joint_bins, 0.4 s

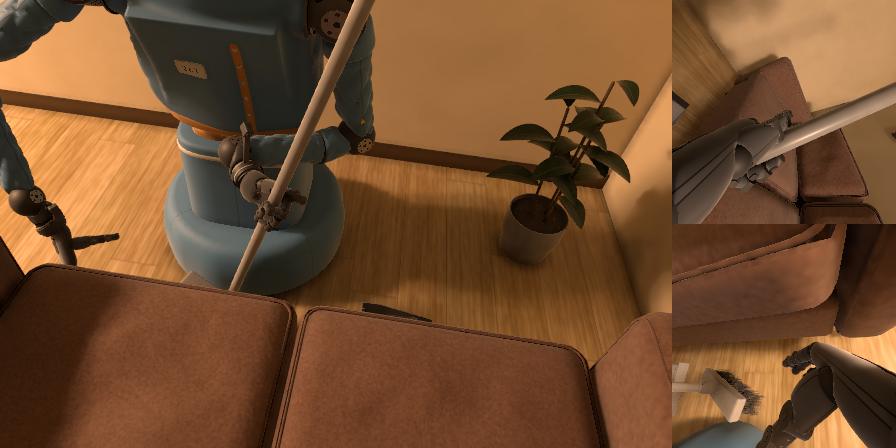R joints 51 58 -84 86 104 -20 32, 425 -250 293, -40 73 -55, 75 -9 -66, 96, tips 17 -13 122, 29 106 123, 6 107 125, -18 107 121. L joints 15 13 -53 120 94 92 11, 506 171 607, 98 4 18, -3 -93 37, 0, tips 67 -95 79, 24 -40 78, 6 -37 67, -13 -37 59. Torso joints 38. Camera 1129 352 1296, -68 -5 -73, -14 99 6

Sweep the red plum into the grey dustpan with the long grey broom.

128 128 128 128 128 128 128 255 128 128 128 128 128 128 128 128 128 128 128 128 128 128 128 126 128 128 130 0 128 128 128 128 128 128 128 128 128 128 128 128 128
